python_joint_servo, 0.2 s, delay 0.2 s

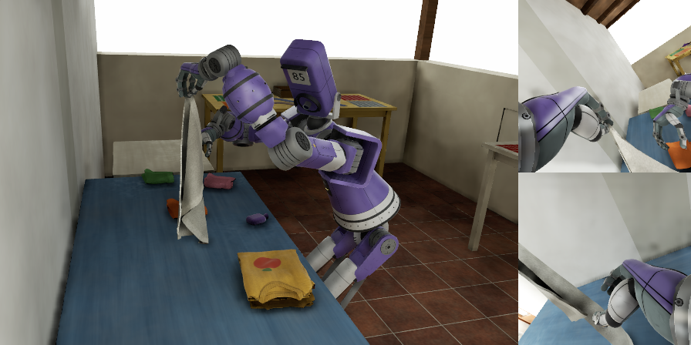R joints 89 53 -46 127 61 -53 103, 515 -37 1088, 8 90 -44, 99 -13 -9, 42, tips 15 18 124, 21 75 125, 4 75 125, -12 76 122. L joints 134 36 -48 69 111 -79 -19, 563 107 1322, 21 -45 -87, -37 78 -50, 0, tips 14 -47 122, 25 -54 126, 5 -52 124, -13 -49 122. Torso joints 375. Base. Camera 744 1494 1560, -27 -91 -32, -96 27 5
right.servo_j([1.555, 0.930, -0.798, 2.219, 1.057, -0.929, 1.792])
right.gripper.move(0.042)
right.move_thumb(0.015, 0.018, 0.124)
right.move_index(0.021, 0.075, 0.125)
right.move_middle(0.004, 0.075, 0.125)
right.move_ring(-0.012, 0.076, 0.122)
left.servo_j([2.339, 0.636, -0.831, 1.210, 1.941, -1.381, -0.339])
left.gripper.move(0.000)
left.move_thumb(0.014, -0.047, 0.122)
left.move_index(0.025, -0.054, 0.126)
left.move_middle(0.005, -0.052, 0.124)
left.move_ring(-0.013, -0.049, 0.122)
torso.move(0.375)
base.move(0.000, 0.000, 0.000)

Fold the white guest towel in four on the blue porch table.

right.servo_j([1.556, 0.929, -0.798, 2.218, 1.059, -0.929, 1.789])
right.move_ring(-0.012, 0.075, 0.122)
left.servo_j([2.340, 0.636, -0.831, 1.209, 1.942, -1.381, -0.340])
left.move_thumb(0.018, -0.067, 0.112)
left.move_index(0.020, -0.039, 0.119)
left.move_middle(0.005, -0.047, 0.121)
left.move_ring(-0.013, -0.050, 0.122)
